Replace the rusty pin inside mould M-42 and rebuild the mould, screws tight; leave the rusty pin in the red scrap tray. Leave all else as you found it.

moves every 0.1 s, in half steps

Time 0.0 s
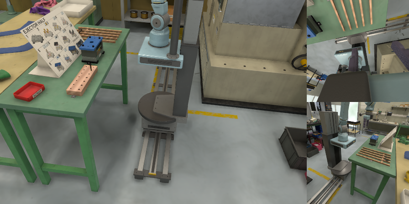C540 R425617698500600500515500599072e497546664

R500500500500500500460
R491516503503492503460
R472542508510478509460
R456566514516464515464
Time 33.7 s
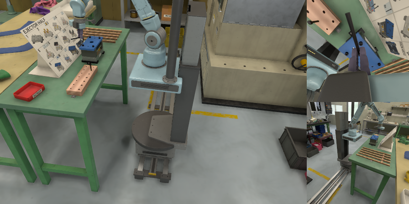C540 R391655587492599490421500561005e462556595

R485498500498528499500
hold
hold
hold
R501512498
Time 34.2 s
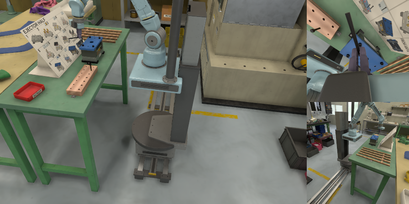C540 R390655587492599490426501567005e461556594

R501524498499500502500
R499524498
R500518500
R500512500
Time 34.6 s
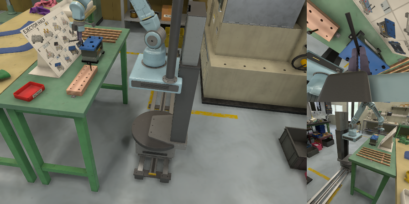C540 R390660587491599490426500567005e458558594

R500508500
hold
hold
R501504502
R503502503500496500500
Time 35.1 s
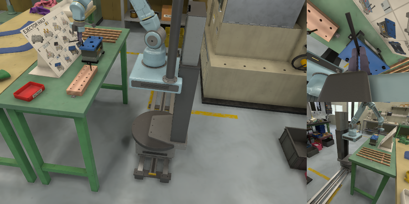C540 R390660587491599490426500567005e458558594

R505502504
R505502504
R503502503
R502504501501498498500
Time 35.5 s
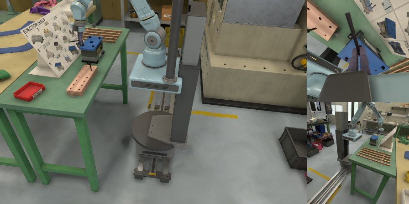C540 R391661588490599490425500566005e459558595

R500504500504494495500
R501504498509492490500
R499506498514492488500
R497504497517494486500
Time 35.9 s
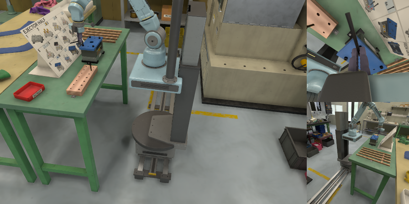C540 R390661587497600495421500562005e456559593

R499504498513494491500
R501502498507494498500
R502504499502488501500
R502506499501478498500
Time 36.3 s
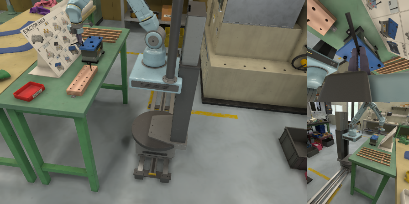C540 R390662586501600502418500557005e454560590

R504506499501472498500
R504506499498468499500
R504504499498472501500
R504504501500480500500
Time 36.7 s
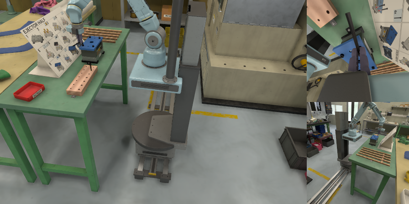C540 R391662586501600502408500538005e454560592

R502504501500486500500
R502504501500488500500
R502504501500488500500
R502504501500488500500
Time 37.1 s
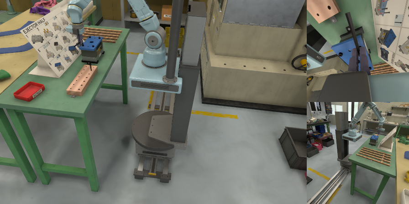C540 R392662586501600502404500529005e455559592

R502504501498484499500
R504504501498474499500
R506504502500466500500
R506504502500464500500
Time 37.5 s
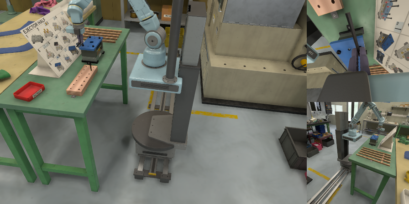C540 R393662586500600502401500511005e455559594

R506504502500466500500
R506504502500466500500
R505504504500466500500
R505504504500466500500
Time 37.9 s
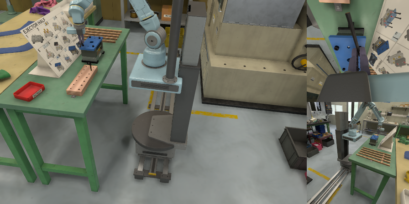C540 R394662586500600502401500485005e456559596

R505504504500464500500
R503504503500464500500
R503504505500466500500
R503504505500466500500
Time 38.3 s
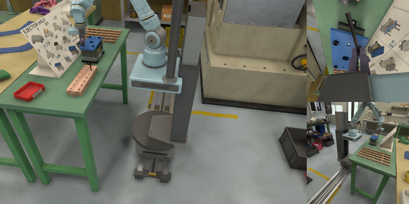C540 R395662586499600502408500460005e457559598

R503504505500472500500
hold
hold
hold
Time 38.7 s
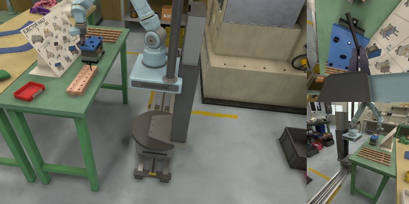C540 R396662587499600502414500449005e458559599

R499502504500484500500
R500498506501468498500
R500498506500462500500
R500498506501460502500
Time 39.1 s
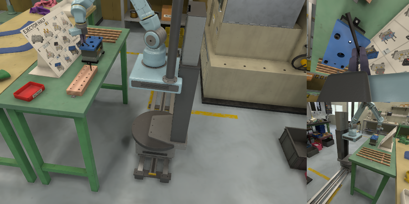C540 R396662587500600501425501434005e458559601

R500498508501460502500
R500498508502464501500
R498500506500478500500
hold
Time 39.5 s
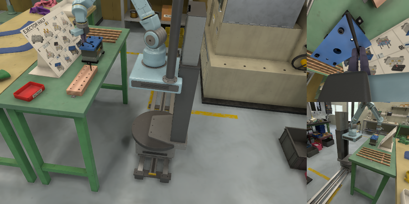C540 R397662588499600501443500418005e459559604

R497500503501498502500
hold
hold
R498492501
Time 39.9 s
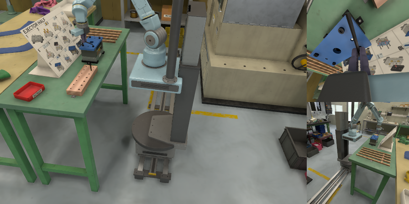C540 R397662588499600501444500417005e459559603

R496486499500504500500
R497480491499516502500
R499478477499532502500
R501484461500550500500
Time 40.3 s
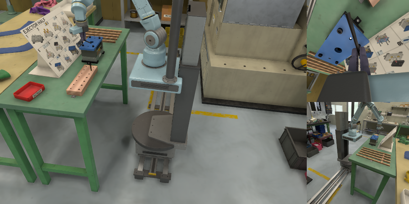C540 R396658586498600501434500425005e461558601

R500492450500562500500
R500496446500566500500
R501496446500566500500
R499496448500566500500
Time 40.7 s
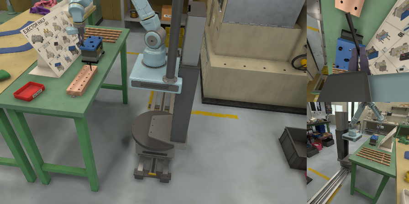C540 R397657575500600502407500464005e460557592

R499496448500566500500
R501496446500568500500
R501496446500568500500
R501496448500568500500
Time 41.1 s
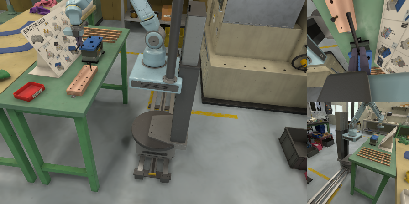C540 R397656563501600502401500514005e459556584

R500498452500568500500
R500504458500568500500
R500510465498564501500
R501524463494552505500
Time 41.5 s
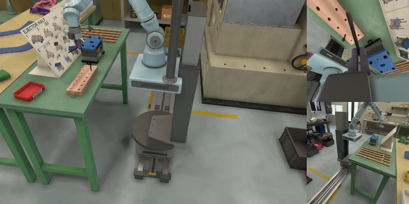C540 R397657554501600501421500561005e458557577

R501542463491536508500
R501568475486520512500
R503584490482506518500
R502576499485500516500
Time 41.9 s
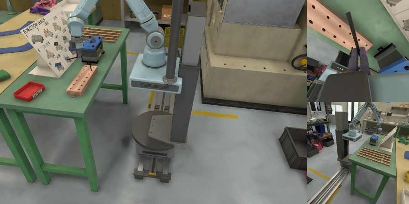C540 R397671548492599492433501574005e452560576

R502556501490500512500
R502530501496500507500
R501510502
hold
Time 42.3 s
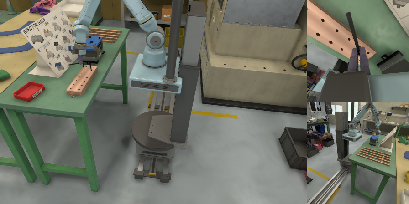C540 R397678548486598488432500574005e449563576

hold
R501510498497502503500
R503520497494502507500
R502520499
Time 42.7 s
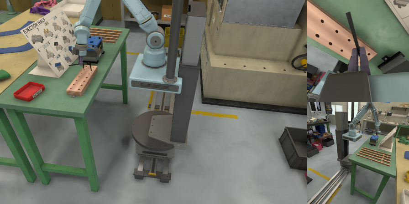C540 R398680548484598486433500574005e448563577

R502514501
R502510501499500502500
R504506501
R503504503
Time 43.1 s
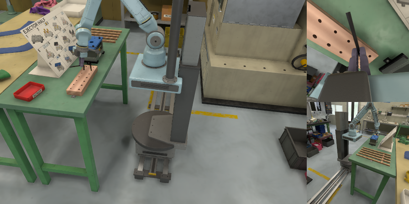C540 R398683548483597485433500574005e447564576

R501504502501500498500
R498506499507500492500
R497508497513500485500
R497510497515500484500
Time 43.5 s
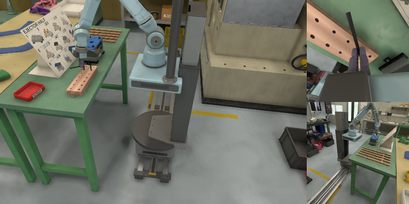C540 R398684548489599490433500574005e445566574

R495510496515500486500
R497506497509502490500
hold
hold
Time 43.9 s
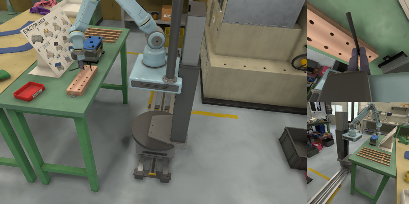C540 R397685548496600497434500575005e443568569

hold
hold
R500504500
R500510500502500499500
R500512500
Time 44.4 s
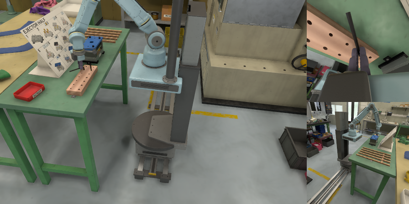C540 R397687548497600498434500575005e442569569

R499512498502498499500
R501510498503498497500
R500510500
hold
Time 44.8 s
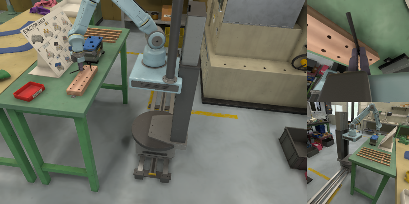C540 R397689547498600499433500574005e441570567

R500502500500500500510
R503498497500500500509
R504500495
hold
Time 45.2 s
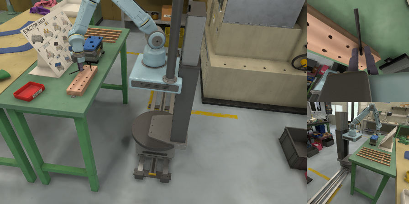C540 R398689547498600499433500574015e441570567

R500500500
hold
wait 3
R500470500
R500436500
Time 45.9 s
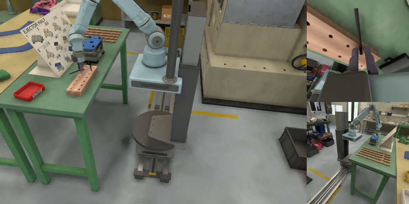C540 R397687547498600499433500574015e442569567

R502412501
R499406502500502500500
R497416518500510500500
R496432534499520498500
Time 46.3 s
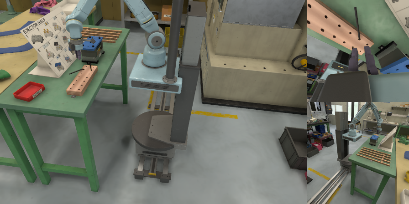C540 R397667548498600499435499576015e453560571

R493458552499540498500
R491482566500558500500
R489496578501568498500
R487500584501570498500
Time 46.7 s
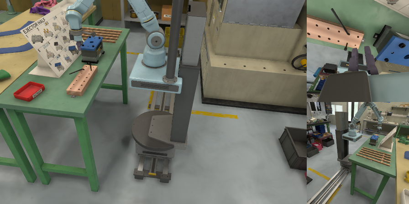C540 R395662562499600499470500595015e457557575

R487502586501568498500
R487500584500568500500
R489500580500568500500
R491504572501564498500
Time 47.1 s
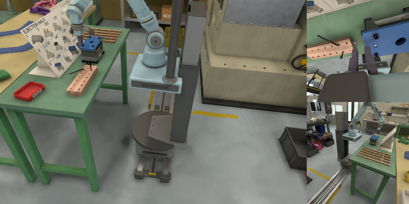C540 R393662581499600500522500597015e456558579

R493516552501542498500
R494524534500520500500
R497518518500508500500
hold
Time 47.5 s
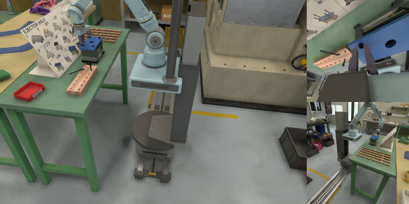C540 R392665589500600500543500590015e453560581

hold
hold
hold
R507510498
R512518495
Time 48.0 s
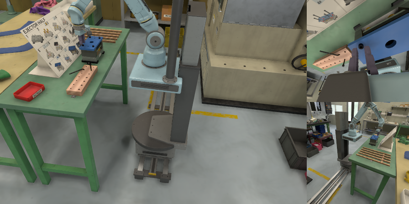C540 R392666589500600500543500591015e453560581

R510518488
R502512486
R482506499
R465504513
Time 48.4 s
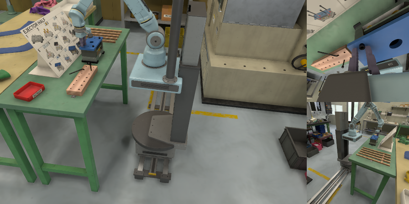C540 R392669588500600500543500590017e451561580

R473502521
R495502517
R524500503
R537498488
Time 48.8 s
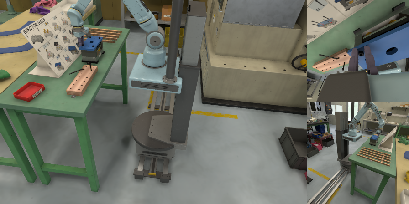C540 R390669590499600500542500591015e450562582

R533498481
R505498483
R474500496
R461502513
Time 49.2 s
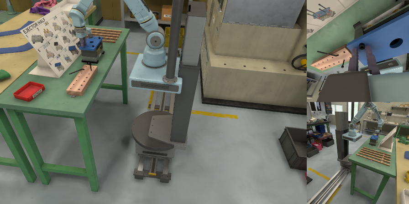C540 R393669588500600500543500590017e451561580

R469502520
R497500518
R524498505
R537498488
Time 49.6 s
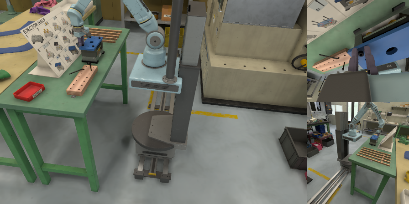C540 R390669590499600500542500591015e450562582

R533500481
R505500483
R474500496
R461500513
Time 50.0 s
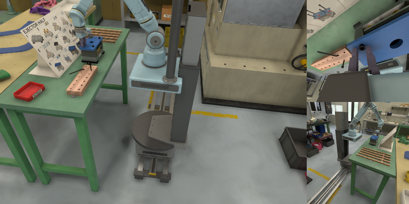C540 R393669588500600500543500590017e451561581

R469500520
R497500518
R526500504
R537500488
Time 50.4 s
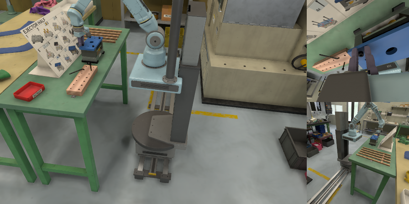C540 R390669590499600500542501591015e450562582

R533500481
R505500483
R475500494
R461500511
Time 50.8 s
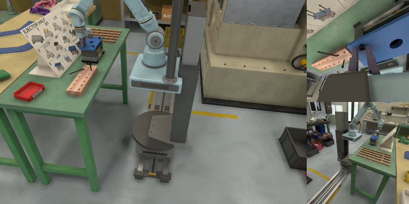C540 R393669588500600500543500590017e451561581

R471500521
R497502518
R526500504
R537500488
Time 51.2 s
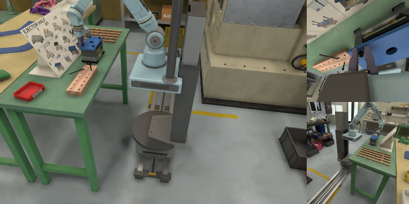C540 R390669590499600500542500591015e450562582

R533500481
R505500483
R474500496
R461500513
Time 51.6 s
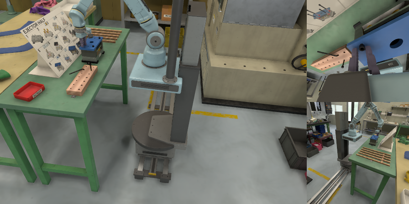C540 R393669588500600500543500590017e451561581

R471500521
R497500518
R525500506
R537500488
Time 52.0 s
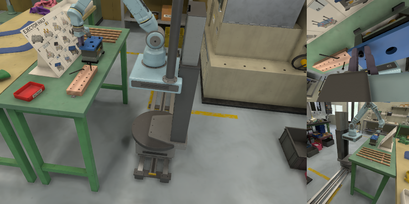C540 R391669590499600500542500591015e450562582

R530500482
R503500484
R474502496
R461500511
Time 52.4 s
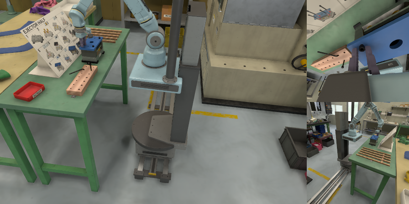C540 R393669587500600500543500590017e451561581

R473500519
R499500516
R526500504
R537500488
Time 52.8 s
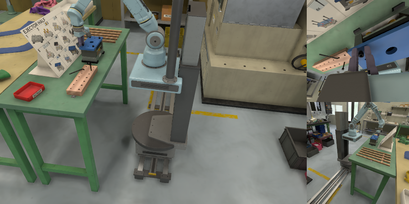C540 R391669590499600500542500591015e450562582

R529500481
R503500484
R488502498
R485500514
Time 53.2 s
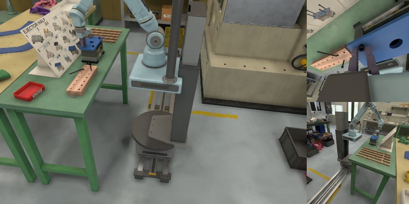C540 R393669588500600500543500590015e452561581

R488500513
hold
R500500500
R500500500500500500492
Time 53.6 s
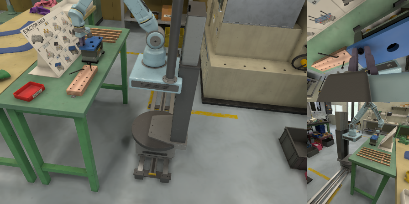C540 R392669589500600500542500591015e451561581

hold
R500500500
hold
R500500500500496500500
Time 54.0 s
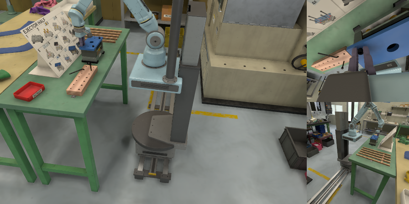C540 R392669589500600500542500591012e451561581

R500498500500484500500
R502498501500470500500
R502496501500462500500
R502496499500464500500
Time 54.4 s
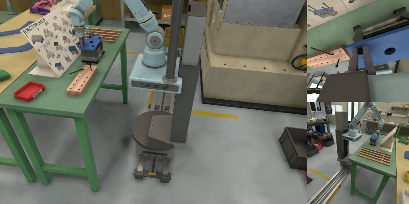C540 R392669589500600500524500597012e451561583

R500498500500478500500
R500500500
hold
hold
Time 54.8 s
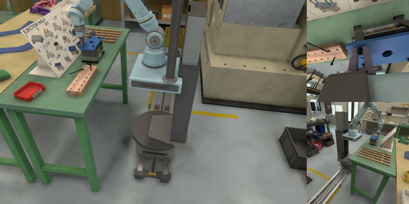C540 R392668589500600500514500599012e451561584

R500474500
R500446500
R500422500
R501416496
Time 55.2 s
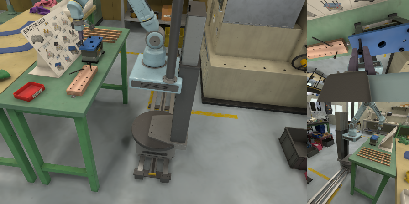C540 R392656589500600500514500599012e457557584

R504420474
R507434448
R510466424
R513492406
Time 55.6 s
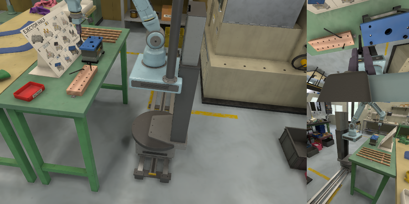C540 R394644576500600500514500599012e465553580

R516504398
R516504398
R514504398
R514504398
